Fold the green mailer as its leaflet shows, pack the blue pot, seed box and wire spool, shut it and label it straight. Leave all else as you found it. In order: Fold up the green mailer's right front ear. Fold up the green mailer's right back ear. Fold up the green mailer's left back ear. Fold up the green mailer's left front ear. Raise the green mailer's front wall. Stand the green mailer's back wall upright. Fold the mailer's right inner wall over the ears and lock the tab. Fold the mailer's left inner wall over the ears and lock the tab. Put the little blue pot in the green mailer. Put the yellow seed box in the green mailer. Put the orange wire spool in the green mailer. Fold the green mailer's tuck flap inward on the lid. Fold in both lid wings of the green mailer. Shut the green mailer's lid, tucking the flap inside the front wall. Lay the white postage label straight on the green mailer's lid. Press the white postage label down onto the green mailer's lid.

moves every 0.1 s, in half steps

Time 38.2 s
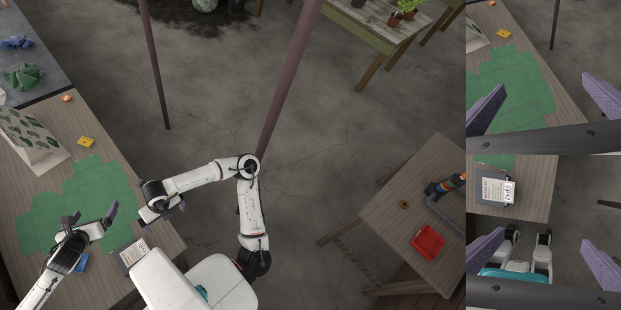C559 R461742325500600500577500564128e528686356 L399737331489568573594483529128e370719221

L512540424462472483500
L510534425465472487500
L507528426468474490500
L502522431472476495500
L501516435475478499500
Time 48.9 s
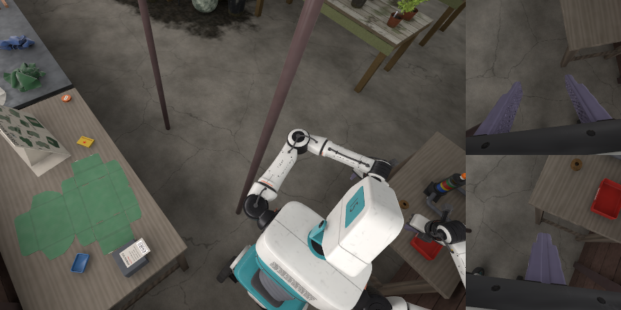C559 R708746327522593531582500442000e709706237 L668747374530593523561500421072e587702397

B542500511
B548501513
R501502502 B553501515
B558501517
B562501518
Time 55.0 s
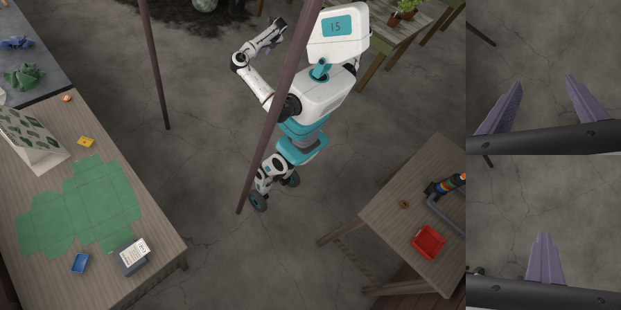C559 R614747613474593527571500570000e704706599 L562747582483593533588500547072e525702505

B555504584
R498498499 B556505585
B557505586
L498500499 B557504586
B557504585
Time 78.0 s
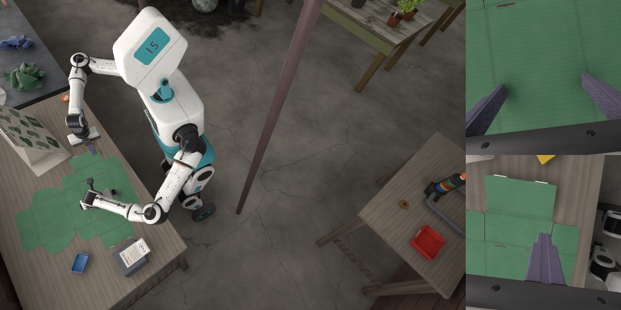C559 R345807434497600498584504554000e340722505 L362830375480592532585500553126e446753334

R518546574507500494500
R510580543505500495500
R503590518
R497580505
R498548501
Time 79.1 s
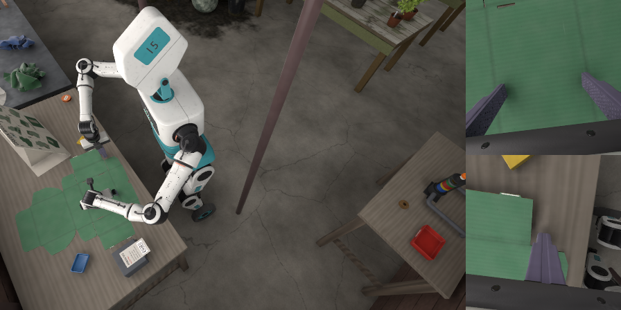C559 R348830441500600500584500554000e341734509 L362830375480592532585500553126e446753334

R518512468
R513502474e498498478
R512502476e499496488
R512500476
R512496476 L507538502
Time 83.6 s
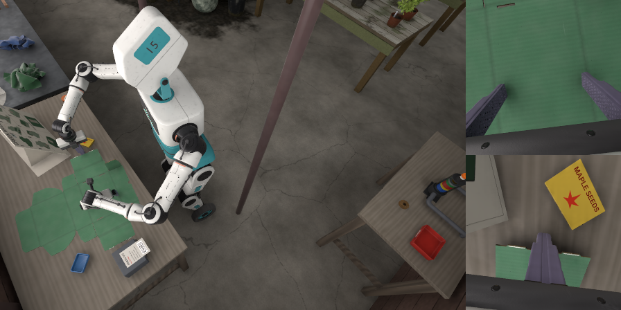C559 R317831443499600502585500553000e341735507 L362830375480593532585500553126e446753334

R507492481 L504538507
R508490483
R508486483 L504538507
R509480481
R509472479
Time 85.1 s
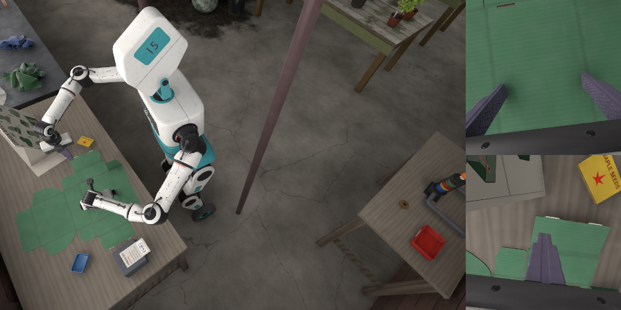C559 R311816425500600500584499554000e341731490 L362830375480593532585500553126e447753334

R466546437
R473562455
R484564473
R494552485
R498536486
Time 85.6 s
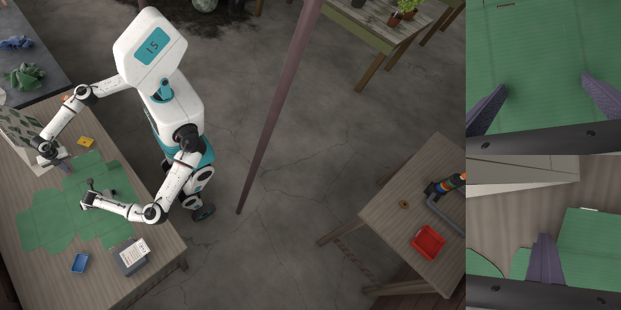C559 R306830414501600500584499554000e347741472 L362830375480593532585500553126e447753334

R508520477
R516508469
R514504475
R509502481
hold
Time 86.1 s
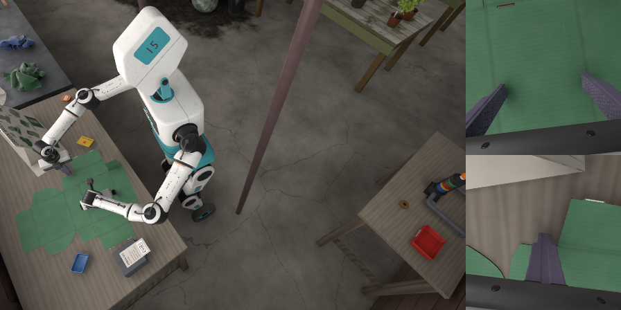C559 R307832412499600502585500553000e349742468 L362830375480593532585500553126e446753334

hold
R510500483
R510496483
R511492480
R511490480
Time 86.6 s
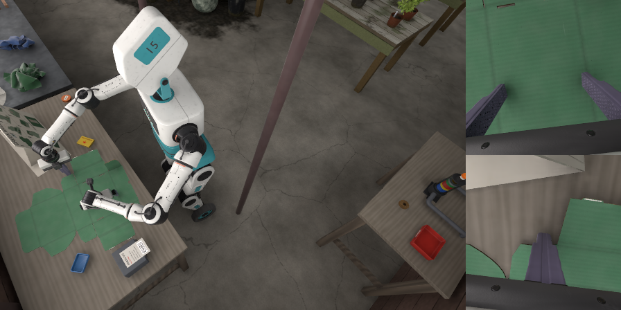C559 R307830411498600502585500553000e349741468 L362830375480593532585500553126e447753334

R514486482
R513480480
R515474477
R516470475
R522470467495498497500
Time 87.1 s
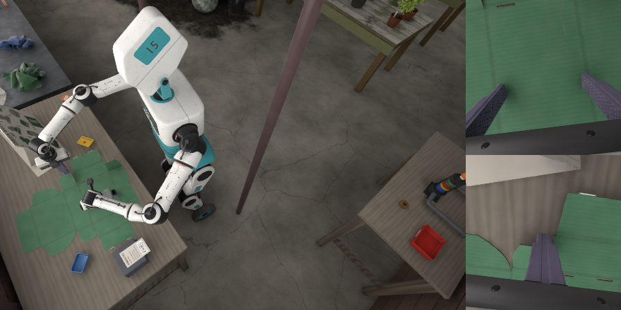C559 R308823409498600502584500554000e348737469 L362830375480593532585500553126e447753334

R528474457494498500500
R531480448490500509500
R537488440484500519500
R539500439485500521500
R537510440488500516500
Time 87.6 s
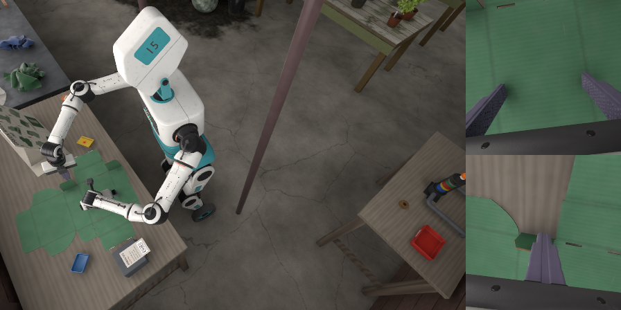C559 R318818394485598491583518553000e346733471 L362830375480593532585500553126e447753334

R532528443494500508500
R527544453
R520550466
R513550478
R505532488
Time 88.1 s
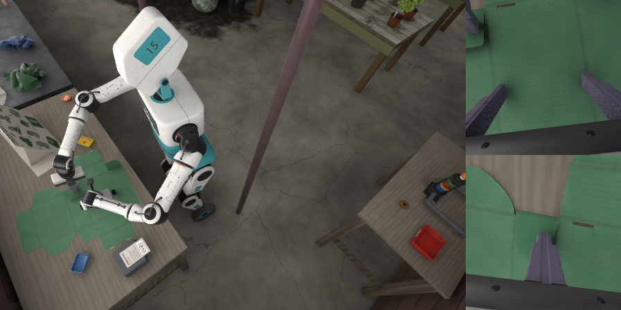C559 R325829385482598490582520553000e352739461 L362830375480593532585500553126e447753334

R503506495
R515470502499500498500e487470512
R531438508501500496500
R534426511503500495500
R531438508505500495500
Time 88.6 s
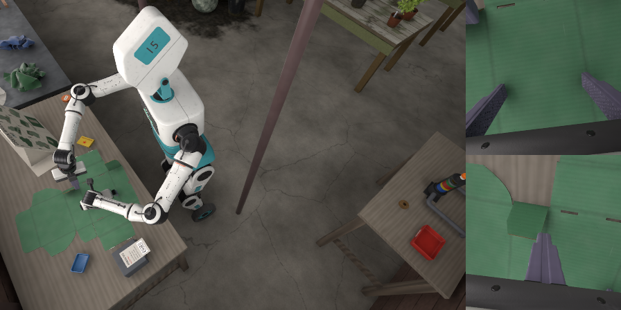C559 R332815386484598490583519553000e349731465 L362830375480593532585500553126e447753334

R516466504503500495500
hold
R496502499
hold
hold
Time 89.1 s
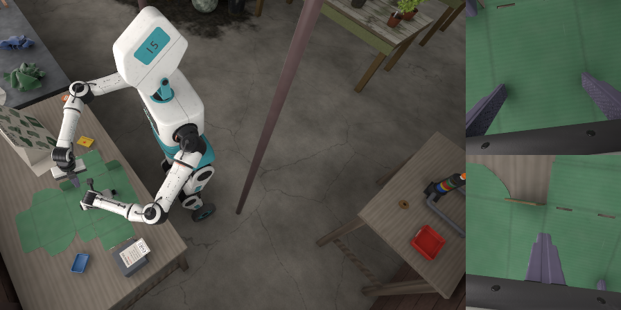C559 R333812387486599491583517553000e348728465 L362830375480593532585500553126e447753334

hold
hold
hold
R494482510
R489464528501500498500
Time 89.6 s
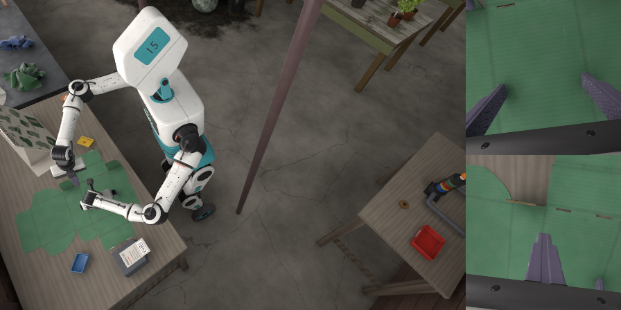C559 R333809388486599491583517553000e348727466 L362830375480593532585500553126e447753334

R480474557503500495500
R475498582506500492500
R471508593506500492500
R472508595506500492500
R472508595506500490500
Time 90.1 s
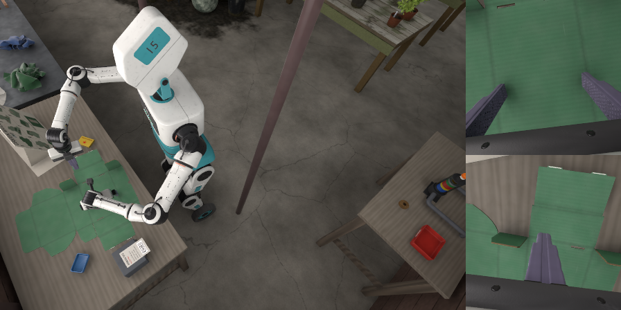C559 R327807409491599494584511554000e341724486 L362830375480593532585500553126e447753334

R472508595506500490500
R472508595506500492500
R473508590506500492500
R477508581506500492500
R479508566505500495500
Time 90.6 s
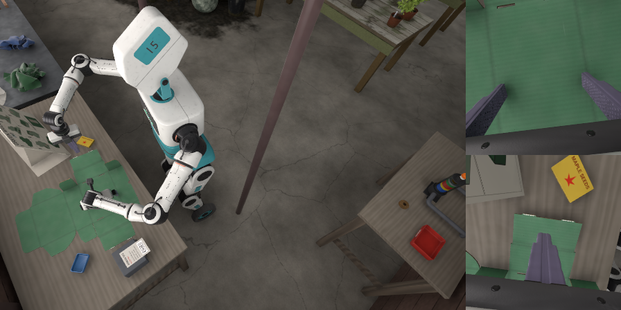C559 R320809437499600499584502554000e340724506 L362830375480593532585500553126e447753334

R487506537503500497500
R494504510
hold
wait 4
R496504499
hold
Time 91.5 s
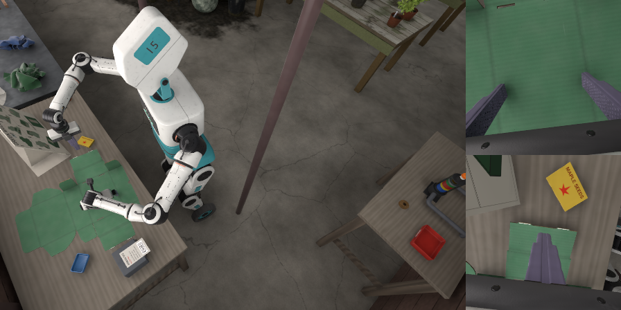C559 R319809440499600500584501554000e340724509 L362830375480593532585500553126e447753334

hold
hold
R489534511
R481566522e502522506
R483586521e502530499
R488592516e503540495
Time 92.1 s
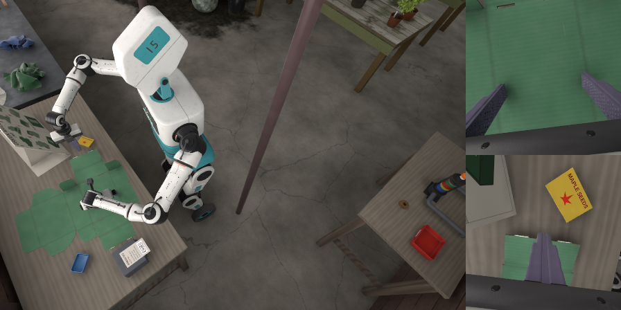C559 R317821443500600500584500554000e341729510 L362830375480593532585500553126e447753334

R493576506e501534489
R498548494
R510522476
R518508468
R515504473
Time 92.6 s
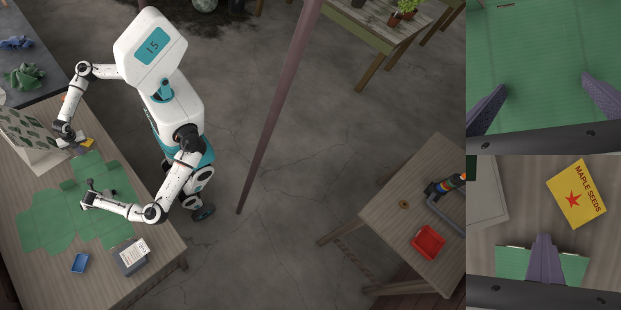C559 R317832443499600501585500553000e341734506 L362830375480593532585500553126e446753334

R515502473497498497500
R515500473
R515498473 L505538509
R515494473
R515490473
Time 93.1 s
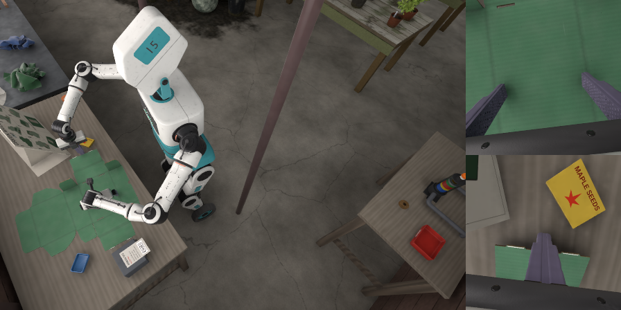C559 R317831442498600502585500553000e341734505 L362830375480593531585500553126e447753334

R515484473
R515480473 L505538509
R515474473
R517468471
R518468468
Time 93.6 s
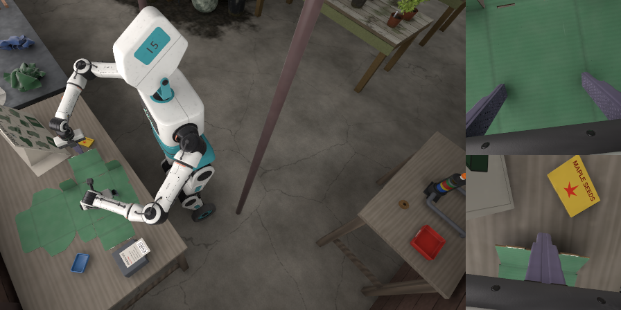C559 R319824440499600501584500554000e340730506 L362830375480593532585500553126e447753334

R517474471
R498478501
R482478526
R499478498
R526478451
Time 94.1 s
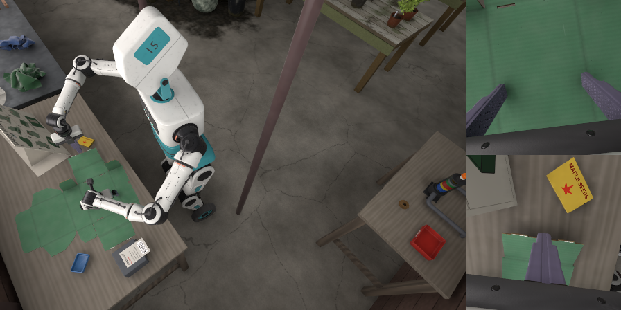C559 R319816439500600500584500554000e340727507 L362830375480593532585500553126e447753334

R541478429
R543478428e500486438
R543478428
R541478431
R537482438
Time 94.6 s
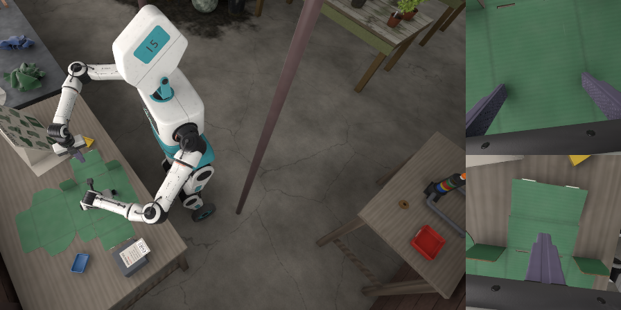C559 R332809419500600500584500554000e340724491 L362830375480593532585500553126e447752334

R528486451
R515494473
hold
hold
hold
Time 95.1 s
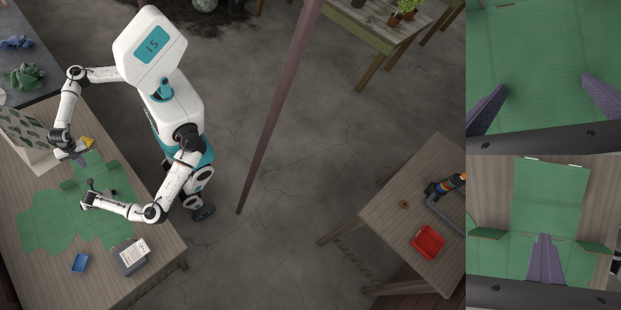C559 R337806412500600500584500554000e341724485 L362830375480593532585500553126e447752334

R509516479492500494521 L504508505
R522530459485500490540 L502480499499498498478
R533536445480500487540 L501456473493498496500
R541538439475500484540 L499446444486498494460
R543542436472500483540 L503462427480500489460
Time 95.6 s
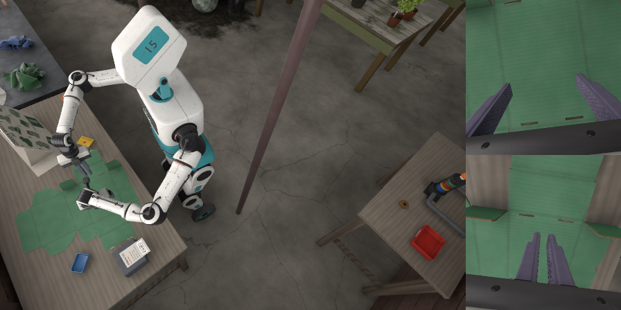C559 R343814401510598485584500554023e342731484 L363822369483595526584500554097e446748332

R537544438473500485540 L504478418477500485460
R531544448478500487540 L506486415477500484466
R523546465485500490538 L507488413477500484461
R514546482 L506494407478500487500e478472504
R505544495496500499500 L505504403483500490477
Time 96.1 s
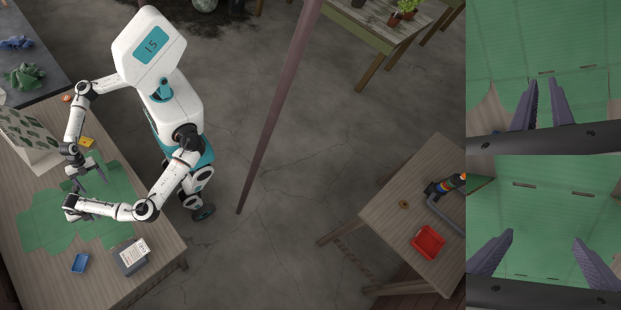C559 R351826389520593469584499554100e345743482 L364818345497600505584500554018e440740333

R501536502498500501500 L507520403490500492500
R499530504 L506532409493500496500
R501528504 L504534422
R502538506 L503532437
R502540508 L500520463
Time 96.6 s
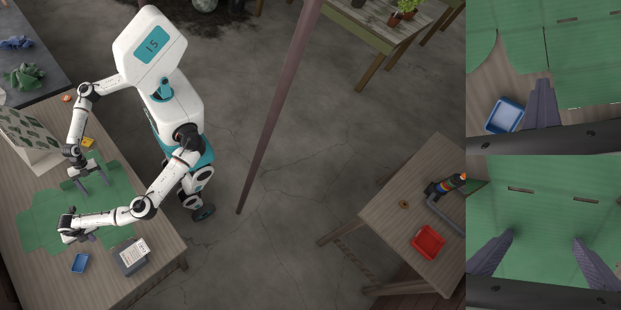C559 R351830389521592468584500554100e346746482 L366824322500600500584500554000e437742336

hold
L497504497500500500500
L498504499
L498508499
L496520501
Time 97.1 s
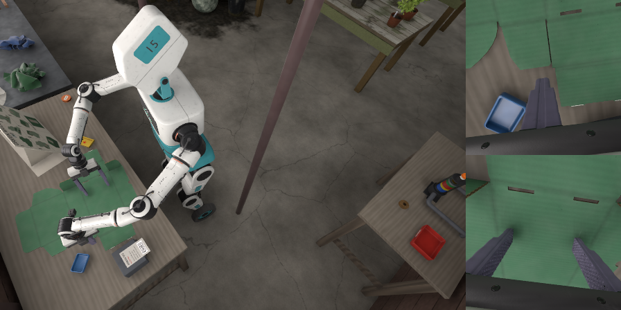C559 R351830389521592467584500554100e346746482 L366825321500600500584500554000e437742336

L495534504
L495534504
L491526506
L483516521
L477506531
